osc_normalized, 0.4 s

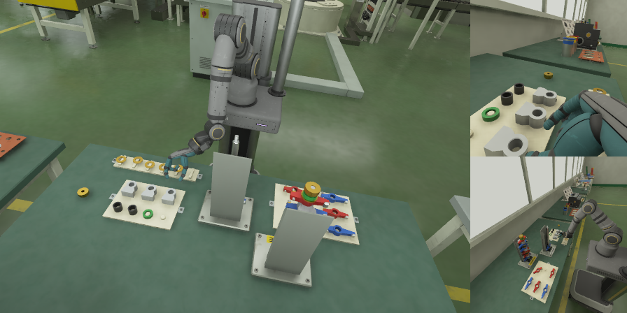R 504 -154 63, 64 -1 -77, 1 -100 2, 20, tips 13 16 104, 13 63 105, 6 36 62. Base. Camera 1080 92 721, -75 -6 -66, -17 98 10

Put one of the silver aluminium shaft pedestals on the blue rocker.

[0.209, -0.002, -0.092, 0.010, -0.009, 0.000, 0.35, 0.001, -0.024, 0.000, 0.000, 0.021, -0.001, 0.000, 0.000, 0.000, 0.000, 0.000, 0.000]
